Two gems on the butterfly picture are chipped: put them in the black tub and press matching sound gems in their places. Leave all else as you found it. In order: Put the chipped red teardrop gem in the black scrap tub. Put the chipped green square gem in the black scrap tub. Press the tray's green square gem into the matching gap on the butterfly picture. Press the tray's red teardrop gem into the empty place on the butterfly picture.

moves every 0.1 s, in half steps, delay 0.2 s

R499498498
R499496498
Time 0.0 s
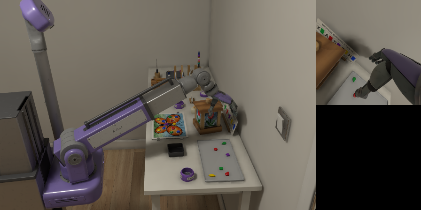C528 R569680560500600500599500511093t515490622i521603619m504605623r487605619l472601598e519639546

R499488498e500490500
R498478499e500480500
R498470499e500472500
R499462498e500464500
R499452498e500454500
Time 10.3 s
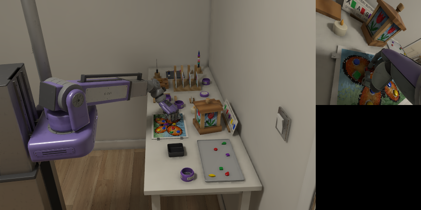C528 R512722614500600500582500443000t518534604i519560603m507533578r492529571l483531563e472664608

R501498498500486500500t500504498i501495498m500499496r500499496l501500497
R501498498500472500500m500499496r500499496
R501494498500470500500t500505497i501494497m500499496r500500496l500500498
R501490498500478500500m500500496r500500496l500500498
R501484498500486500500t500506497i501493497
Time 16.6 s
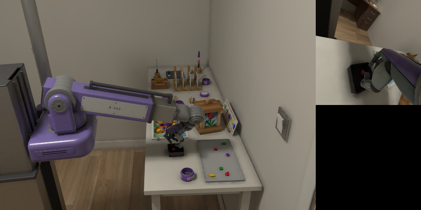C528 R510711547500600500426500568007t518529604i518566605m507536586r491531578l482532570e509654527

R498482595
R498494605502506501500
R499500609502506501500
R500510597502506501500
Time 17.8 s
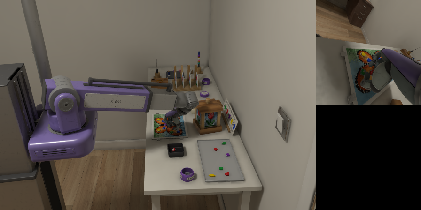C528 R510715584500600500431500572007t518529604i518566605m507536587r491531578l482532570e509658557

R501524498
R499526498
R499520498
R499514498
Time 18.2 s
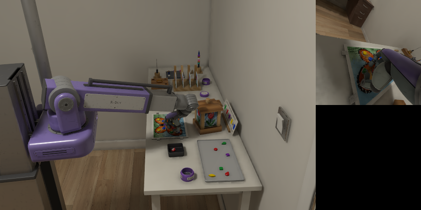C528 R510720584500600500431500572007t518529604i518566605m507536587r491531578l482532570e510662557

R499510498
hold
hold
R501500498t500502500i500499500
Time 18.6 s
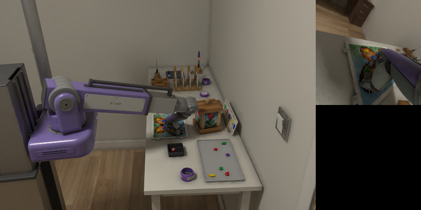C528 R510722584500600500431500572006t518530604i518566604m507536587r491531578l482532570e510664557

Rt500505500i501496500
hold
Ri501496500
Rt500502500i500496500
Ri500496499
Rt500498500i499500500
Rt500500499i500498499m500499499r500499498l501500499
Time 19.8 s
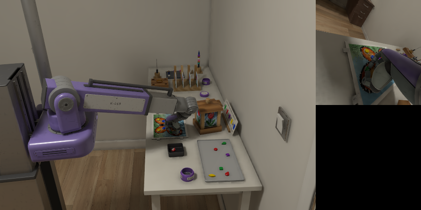C528 R510722584500600500431500572000t518535603i519560603m507534583r491530575l483531566e510664557

R499500498500498500500t500503498i500495498m500499496r500499496l501500497
R498498499500484500500t500504498i501494498m500499496r500499496l501500497
R498496499500472500500m500499496r500499496l501500497
R499494498500472500500i501494497m500499496r500499496l501500497
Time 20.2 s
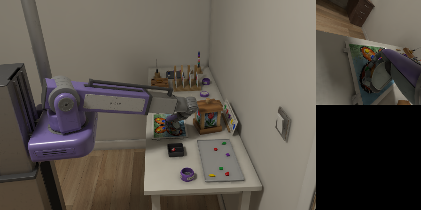C528 R510722584500600500428500569000t518535604i519560604m507533578r492529571l483531562e511664558

R499490498500478500500m500499496r500499496l500500497
R501486498500486500500
R501480498500492500500t500505496m500500497r500500497l500500498
R499464496
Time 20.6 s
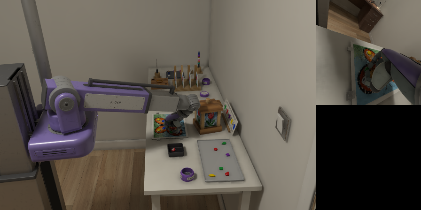C528 R510720584500600500417500556000t518535604i519559604m507531573r492528567l483531558e513662562

R499452489
R500446469500504500500m500501498r500501498
R499450446500508500500
R500468421500512500500
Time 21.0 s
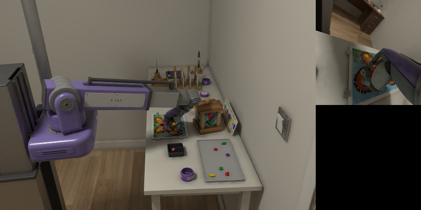C528 R510713583500600500416500555000t518535604i519559604m507532571r492528565l483531557e513657561

R500484403500512500500
R500494397499512502500
R500500395499512502500
R500510403498510499500
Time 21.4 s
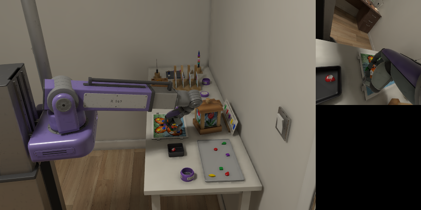C528 R510707563500600500422500563000t518535604i519559604m507533570r492529565l483531556e510651541

R500518419498508499500
R501526449
R500530475498502499500
R500520492
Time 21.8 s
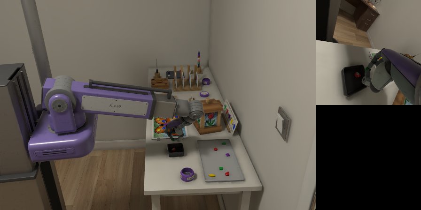C528 R510709547500600501426499567000t518535604i519559604m507533570r492529565l483531556e509652528

hold
hold
hold
R499510498
R499520498
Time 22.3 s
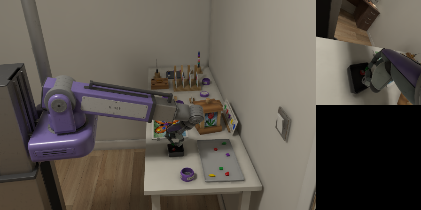C528 R510713545500600500426500568000t518535604i519559604m507533570r492529565l483531556e509656526

R501522498
R500518500
R500514500
R499508498
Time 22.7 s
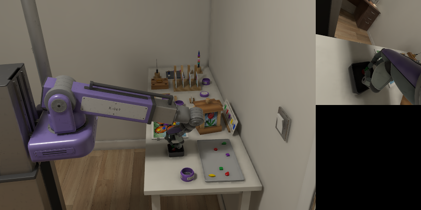C528 R510717545500600500426500568000t518535604i519559604m507533570r492529565l483531556e510659526

R499502498
hold
hold
Rt500502498i501497499
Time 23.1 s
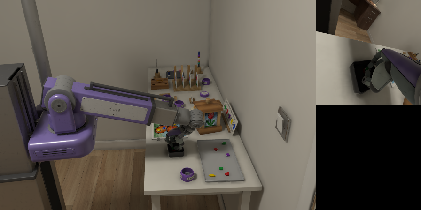C528 R510719545500600500426500568000t518535604i519559604m507533570r492529565l483531556e510660526

Rt501500500i500499500r500499500
Rt500499500i500501500r500499500
Rr500501500
Rt500498500i500502500r500501500
Rt499496500i499505501m500501507r500500503l500500506
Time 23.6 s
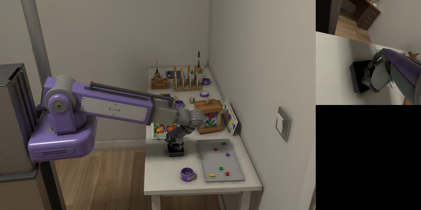C528 R510719545500600500426500568000t519535604i519560604m507533570r492528565l483531557e510660526

Rt499495501i499505501m500502509r500499506l500500505
Rt499497500m500502509r499502509l500501509
Rm500500507r499502507l500501505
Rm500501506
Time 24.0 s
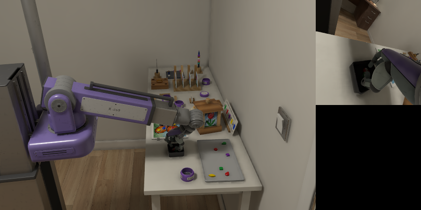C528 R510719545500600500426500568003t518531604i518564605m507533575r492528568l483530560e510660526

Rm499501505r500501503l500501502
Rr500501503l500501505
R498494499m500501503
R498490499m500501503
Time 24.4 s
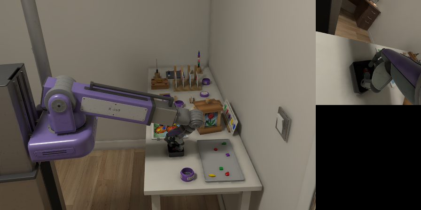C528 R510719545500600500426500568005t518530604i518566605m507535583r491530576l482531566e510660526

R501478498
R503460497500502500500m500501501
R516452486500508500500
R539454469500516500500
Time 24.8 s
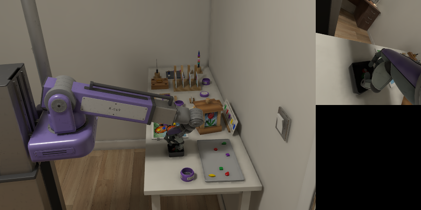C528 R510716545500600500426500568006t518530604i518566605m506536587r491531578l482532570e509658526

R562466452502528501500l500500501
R577484443502538501500
R582496439500544500500
R585500435498548499500
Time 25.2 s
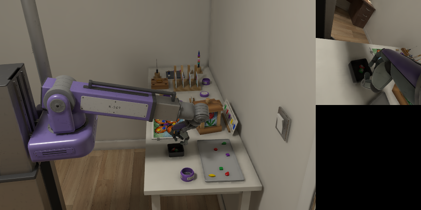C528 R518707540500600500435500576006t518530604i518566605m506536587r491531578l482532570e515651519

R585500435499548498500
R585498435501548498500
R585498435501548498500
R584500437499548498500
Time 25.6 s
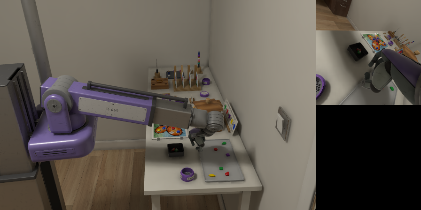C528 R538707525500600500468500595006t518530604i518566605m506536587r491531579l482532570e528651499

R577508441498542499500
R567520449498532499500
R549530461499520498500
R526532480
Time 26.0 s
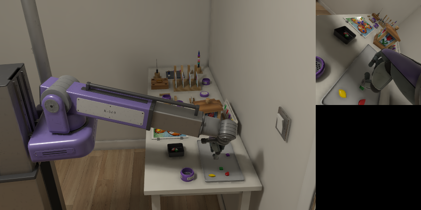C528 R556708512499600500500500600006t518530604i518566605m506536587r491531579l482532570e537653487

R508526494501502498500
R501512498
hold
hold
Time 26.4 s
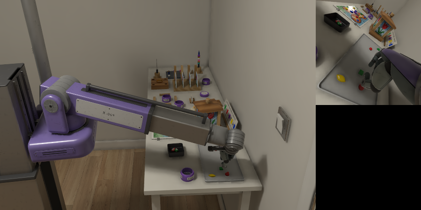C528 R561714508500600500506500600006t518530604i518566605m506536587r491531579l482532570e539658484

hold
hold
hold
R498498501
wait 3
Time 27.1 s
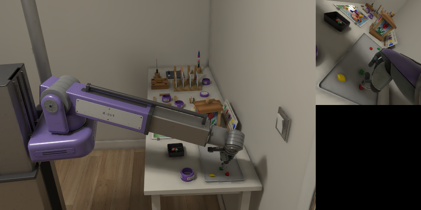C528 R561714508500600500506500600006t518530604i518566605m506536587r491531579l482532570e539658484

R496514499500502500500
R492528498500504500500
R492530498500504500500
R494526498
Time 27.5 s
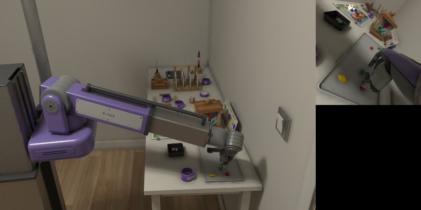C528 R561717508500600500508500600006t518530604i518566605m506536587r491531579l482532570e538661484

R499520498
R501512498
hold
hold
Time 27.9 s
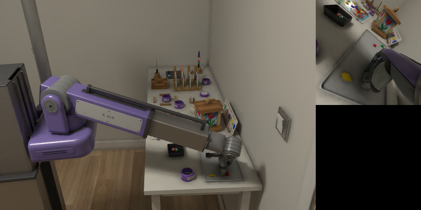C528 R560722508500600500508500600006t518530604i518566605m506536587r491531579l482532570e538664484

hold
Rt500504500i501496499
Rt500505500i501495499
Ri501495499
Ri500495499
Ri500495499
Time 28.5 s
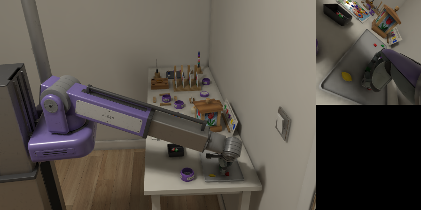C528 R560722508500600500508500600002t517533604i519563605m506536587r491531579l482532570e538665484

Rt500498499i500499499
Rt500501498i500498499m500499498r500499497l500500499
R498500499t500502498m500498496r500499496l501499497
Rt501504498i501496498m500498496r500499496l501499496
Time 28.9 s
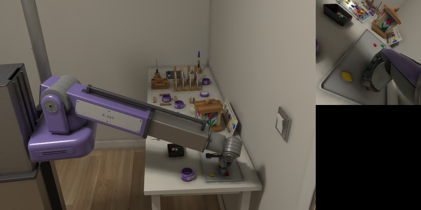C528 R560722508500600500508500600000t517533604i519559604m506536587r491531579l482532570e538665484

Rt501505498i501495497m500498496r500499496l501499496
Rt500505498i501494497m500498496r500499496l501500496
Rm500498496r500499496l501500496
Rm500499496r500499496l501500496
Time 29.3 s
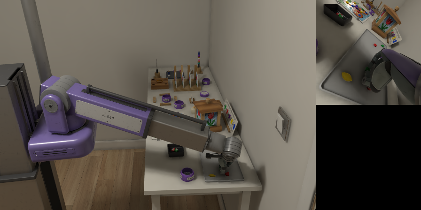C528 R560722508500600500508500600000t518535604i519559604m507534582r492530574l483531565e538665484

R498498499m500499496r500499496l501500496
R500494500m500499496r500499496l501500497
R500488500m500499496r500499496l500500497
R498484499i502493496m500499496r500500496
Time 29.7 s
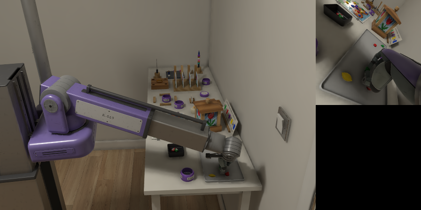C528 R560722508500600500508500600000t518535604i519559604m507532577r492529570l484531560e538664484

R498472501
R496458507500504500500i501493496m500500497r500500497
R490448524500514500500
R479444550500530500500
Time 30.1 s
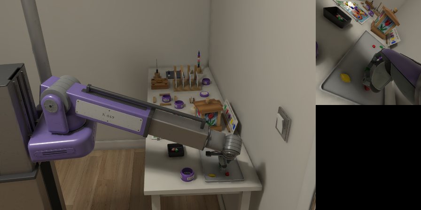C528 R560717508500600500509500600000t518535605i520559604m507531573r492528566l483531557e537659485

R471450573500550500500i501494497m500501498r500501497l501500500
R465466586500566500500
R463482594501576498500
R460492597501580498500
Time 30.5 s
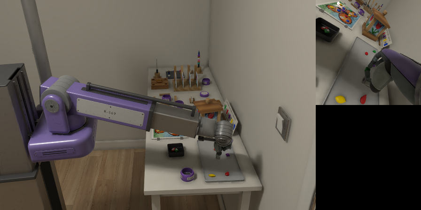C528 R556707520499600500536501593000t518535605i519559604m507532570r492529565l483531557e522651498

R460500599501580498500
R462506598501580498500
R463506596501578498500
R459502593501574498500
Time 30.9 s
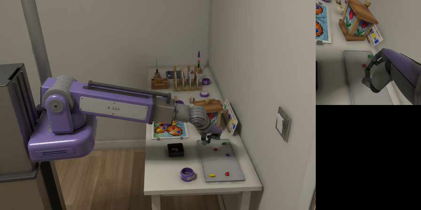C528 R548706540499600499581501558000t518535605i519559604m507532569r492529564l483531556e501650523

R457498588501572498500
R448494582500574500500
R439494575500578500500
R431496569501580498500
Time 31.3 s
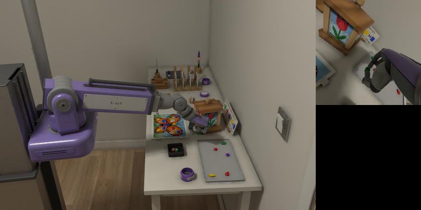C528 R539707560499600500600501508000t518535605i519559604m507532569r492529564l483531556e488649549

R424500563501578498500
R417508557500576500500
R419518551499568502500
R427532541499550502500t499505496
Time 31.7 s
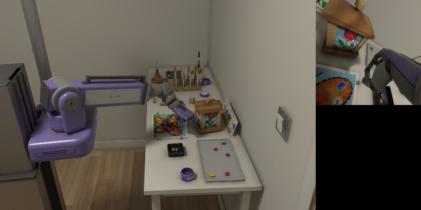C528 R526706573501600500591500458000t518535605i519559604m507532569r492529564l483531556e479649567

R444542531499530502500
R467542516501514504500
R486532505
R496516499
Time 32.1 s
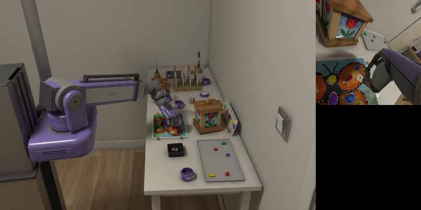C528 R510712583502600499570498428000t518535605i519559604m507532569r492529564l483531556e471655583

hold
R501500498
hold
hold
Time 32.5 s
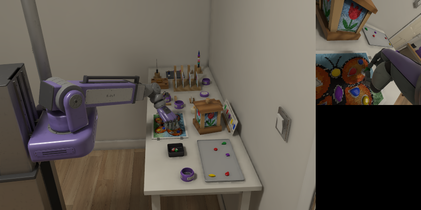C528 R509717584500600500568500427000t517535605i519559604m507532569r492529564l483531556e471658584

hold
hold
R501498496
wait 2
R499510498
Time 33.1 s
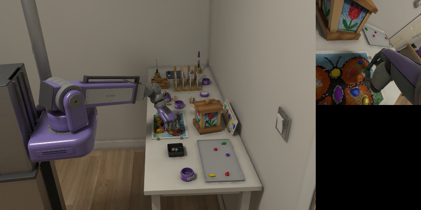C528 R509717584500600500568500427000t517535605i519559604m507532569r492529564l483531556e471658584

R499518498
R499520498
R499516498
R499512498
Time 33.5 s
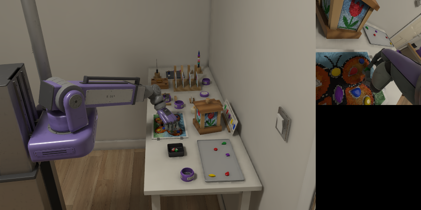C528 R509719584500600500568500427000t517535605i519559604m507532569r492529564l483531556e471660584

R501508498
hold
hold
Rt500502498i501497498r500500499
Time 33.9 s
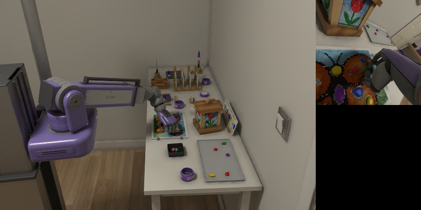C528 R509722584500600500568500427000t517535605i519559604m507532569r492529565l483531557e471662584

Rt500500501i500499500r500500501l500500501
Rt500499500i500501500r499500500l499500500
Rr500500499l500500499
Rt500498500i500502501r500500499l501500500
Rt500498500i499502501l501500500
Rt500494501i499506501m500500501r500500501l500500501
Rt500496500i498508501m500501507r499501506l500500506
Ri499508501m500501506l500499507
Rt500500499i499506501m500502511l500501507
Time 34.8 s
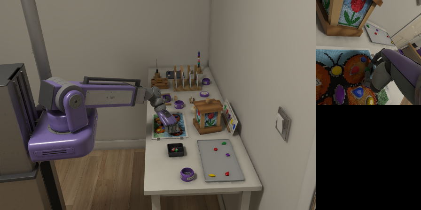C528 R509722584500600500568500427000t517532605i518561604m507532570r492529565l483531556e471663584

Rm500501506r500501503l500501504
Rr500501503l500501503
Rm500501503r500501503l500500505
R498498499i500500501r500501503l500500505
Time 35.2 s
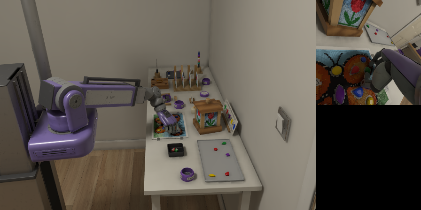C528 R509722584500600500568500427007t517529604i517568605m507534580r492530573l482531564e471663584

R501492498m499501503r500501503
R501484496i500499501m499501503
R506484491i500498500m500501503r500500502l500501502
R513490483i500498499m500501503
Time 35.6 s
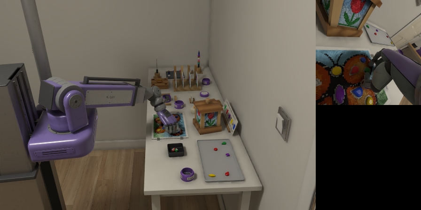C528 R509720583500600500568500427007t517529604i517568606m506535584r492532577l482531568e471661584

R513500483i500498499m500501502
R507506489l500501501
R503510495l500501501
R501510496
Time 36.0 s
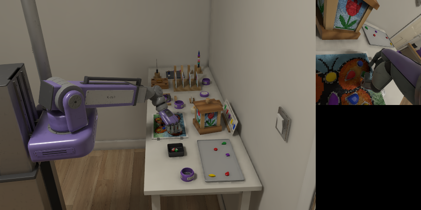C528 R511720581500600500568500427007t517529604i518567605m506536586r492531578l482532570e473661582

R501506498
hold
hold
R501482496t501500502
R504456493
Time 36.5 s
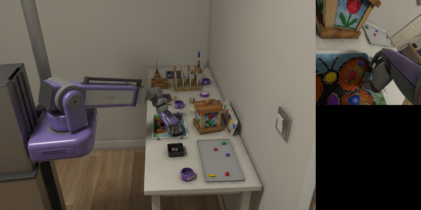C528 R511721581500600500568500427006t517530603i518566605m506536586r492531578l482532570e473662582

R512438476
R526434457500502500500
R540454434500506500500
R551478416501508498500
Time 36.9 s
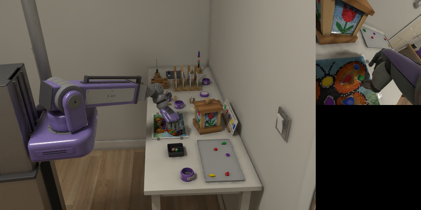C528 R513711578500600500568500427006t518530604i518566605m506536586r492531578l482532570e475652578

R557492407499508498500
R558496405498508499500
R558498405498508499500
R557500407501508498500
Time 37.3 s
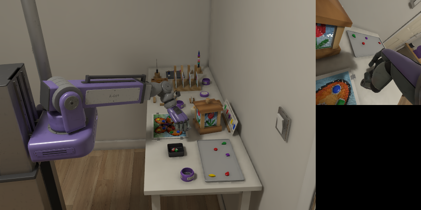C528 R524707560500600500564500423006t518530604i518566605m506536586r492531578l482532570e485650564

R557500407501508498500
R558500405498508499500
R558500403498510499500
R558500405499510498500
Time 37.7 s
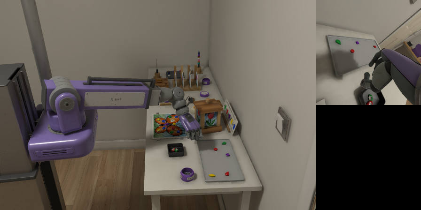C528 R537707540499600501559501419006t518530604i518566605m506536586r492531578l482532570e496650549

R558500405499508498500
R558500405498508499500
R559500406498508499500
R557502409499508498500
